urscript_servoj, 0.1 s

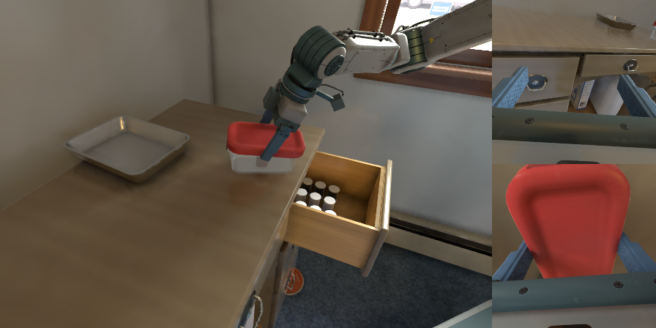R joints -4 58 114 38 -86 37, 487 -530 837, 33 -25 -91, 33 94 -14, 97. L joints 36 12 46 97 -78 89, 745 185 803, 34 -94 -7, -93 -35 11, 110. Torso joints 701. Camera 721 -43 1155, -29 -76 -58, -94 35 2
servoj([-0.0658, 1.0093, 1.9938, 0.6653, -1.4940, 0.6507]) # right
rq_move(30) # right
servoj([0.6284, 0.2090, 0.7951, 1.6965, -1.3628, 1.5545]) # left
rq_move(0) # left
set_torso([0.701])

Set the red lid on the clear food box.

servoj([-0.0618, 1.0141, 1.9760, 0.6720, -1.4826, 0.6403]) # right
rq_move(53) # right
